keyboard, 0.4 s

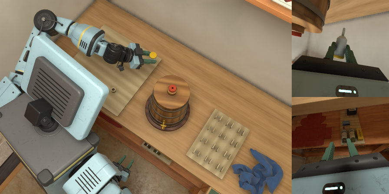R -95 1491 219, 45 53 72, 87 -8 -48, 40. L 33 1105 640, 85 50 18, -20 0 98, 31. Base. Camera 2292, 0 93 37, 100 0 0

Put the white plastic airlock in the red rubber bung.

L> d54 r45 s94 e18 x10
